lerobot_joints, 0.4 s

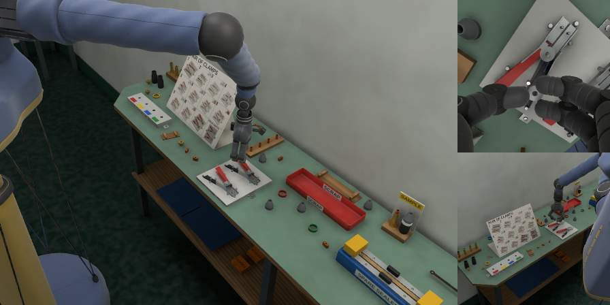R joints 58 97 -99 98 -49 -1 -84, 364 -830 87, 0 1 -100, -99 11 0, 6, tips 0 -16 159, 15 11 161, -15 12 161. Torso joints 911. Base. Camera -939 -1015 1163, 77 14 -63, 20 -98 2
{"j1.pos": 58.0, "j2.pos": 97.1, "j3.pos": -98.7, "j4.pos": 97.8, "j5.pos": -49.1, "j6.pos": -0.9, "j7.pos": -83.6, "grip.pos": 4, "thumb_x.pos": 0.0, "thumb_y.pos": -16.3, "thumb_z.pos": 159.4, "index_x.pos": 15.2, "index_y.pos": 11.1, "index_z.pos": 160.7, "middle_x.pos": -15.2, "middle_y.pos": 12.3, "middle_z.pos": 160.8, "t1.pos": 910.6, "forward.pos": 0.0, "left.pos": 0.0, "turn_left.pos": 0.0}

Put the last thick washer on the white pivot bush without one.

{"j1.pos": 55.6, "j2.pos": 96.4, "j3.pos": -100.7, "j4.pos": 93.0, "j5.pos": -44.7, "j6.pos": 1.5, "j7.pos": -82.4, "grip.pos": 0, "thumb_x.pos": 0.0, "thumb_y.pos": -11.1, "thumb_z.pos": 156.8, "index_x.pos": 15.2, "index_y.pos": 8.4, "index_z.pos": 159.3, "middle_x.pos": -15.2, "middle_y.pos": 8.6, "middle_z.pos": 158.9, "t1.pos": 910.7, "forward.pos": 0.0, "left.pos": 0.0, "turn_left.pos": 0.0}
